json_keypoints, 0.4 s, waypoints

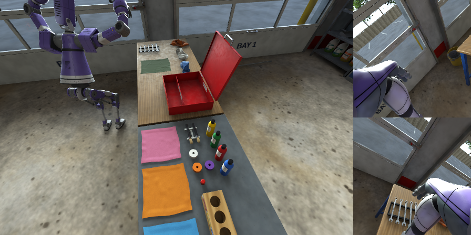R 409 -412 1266, 0 0 -100, 100 0 0, 96, tips 15 -12 123, 21 106 124, 4 106 125, -13 107 122. L 369 121 1333, 0 0 -100, -100 0 0, 96, tips 15 12 123, 21 -106 124, 4 -106 125, -13 -107 122. Base. Camera -1204 -1065 1734, 64 7 -76, 10 -100 -2
{"right": {"points": [408.7, -412.1, 1385.8, 351.0, -412.0, 1265.7, 467.0, -412.1, 1266.0], "thumb": [14.9, -12.0, 123.1], "index": [21.1, 105.7, 124.2], "middle": [4.0, 106.3, 125.3], "ring": [-12.5, 106.7, 121.6]}, "left": {"points": [369.5, 121.5, 1452.7, 311.4, 121.3, 1332.7, 427.4, 121.4, 1332.6], "thumb": [15.1, 12.0, 123.1], "index": [21.1, -105.7, 124.2], "middle": [4.0, -106.2, 125.3], "ring": [-12.5, -106.9, 121.5]}, "base": [0.0, 0.0, 0.000]}

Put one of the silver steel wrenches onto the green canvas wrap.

{"right": {"points": [409.5, -413.4, 1385.2, 351.5, -413.3, 1265.2, 467.5, -413.4, 1265.2]}, "left": {"points": [370.3, 120.1, 1452.4, 312.1, 120.0, 1332.5, 428.1, 120.0, 1332.4]}, "base": [42.4, -4.4, -0.204]}
